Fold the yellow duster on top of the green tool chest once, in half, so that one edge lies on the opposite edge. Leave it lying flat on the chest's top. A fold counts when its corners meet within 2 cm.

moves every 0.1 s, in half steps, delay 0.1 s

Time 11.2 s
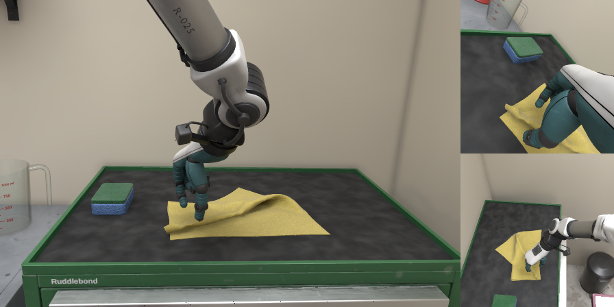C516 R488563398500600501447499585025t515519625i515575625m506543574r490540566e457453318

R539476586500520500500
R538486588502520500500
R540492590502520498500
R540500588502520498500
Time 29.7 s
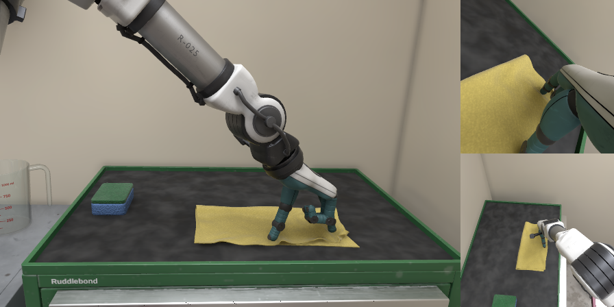C516 R537573395499600499595501531071t515487623i515604624m506543574r490540566e442465352

Ri501491502
R492500497i500492502
Ri500491502
Ri500491502
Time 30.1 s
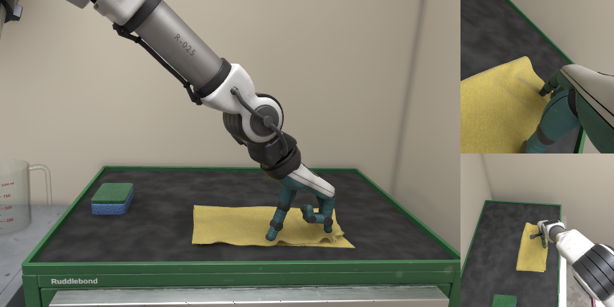C516 R536573395499600499595501531069t515487623i515599625m506543574r490540566e441464352

Ri501492502
R496502497500500502500
hold
hold
hold
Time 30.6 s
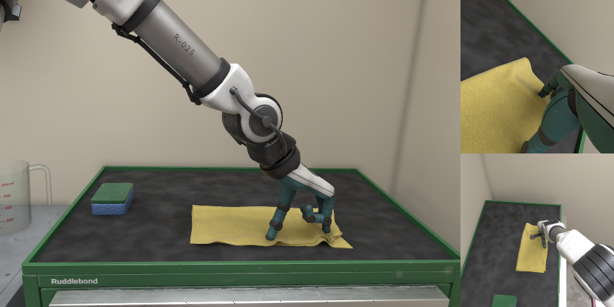C516 R536573395500600500595500531067t515488623i515597626m506543574r490540566e441464351

hold
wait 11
Ri502494501
hold
R496498497
